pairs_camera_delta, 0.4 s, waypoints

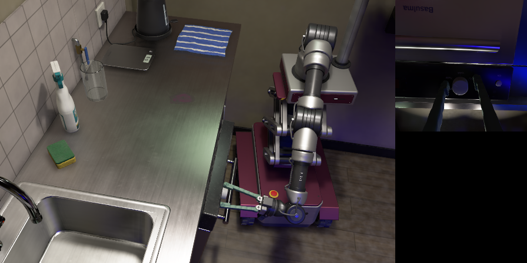R 99 234 1454, -97 -24 0, -21 84 -51, 62. Camera 1940, 2 -71 -70

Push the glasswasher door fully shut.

position x=-53 y=-16 z=-1 rotation rx=-0.5 ry=+2.8 rz=-3.1 grip=+1
